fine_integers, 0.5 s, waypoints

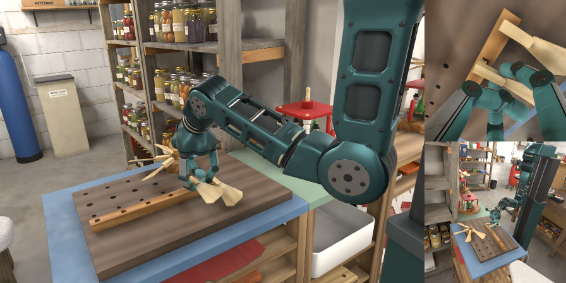R 394 154 868, 14 2 -99, -97 -18 -14, 22, tips 0 29 107, 13 8 154, -12 7 154. Base. Camera -216 317 1213, 88 -30 -36, -35 -94 -6
39406,15413,86842,-23298,19441,-1369,2231,0,2937,10687,1330,768,15400,-1180,681,15365,0,0,0

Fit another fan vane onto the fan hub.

53276,14606,88889,-23085,20859,-125,745,0,2931,10690,227,124,14893,-254,132,14866,-2,0,3
